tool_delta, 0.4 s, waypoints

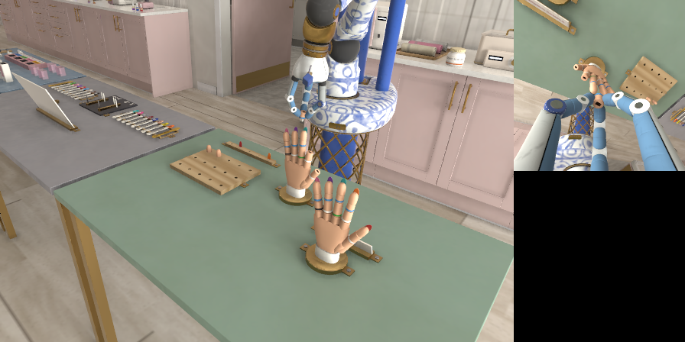R 126 343 937, -9 99 8, -74 -12 67, 10, tips 0 -16 146, 12 7 145, -8 5 144. Base. Camera 622, 1 49 87, 100 -2 0

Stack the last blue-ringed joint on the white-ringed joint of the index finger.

R487465540499500500490t500517491i486485489m509489493 B500500500
